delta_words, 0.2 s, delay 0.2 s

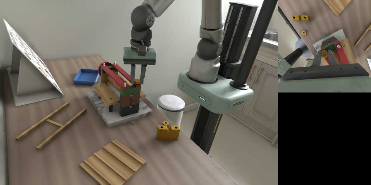R 21 340 671, 0 100 0, -99 0 -14, 23. Base. Camera 506, 4 50 86, 100 -8 0

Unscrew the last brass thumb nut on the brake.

R near 1 ccw 28 close 23 B500500500
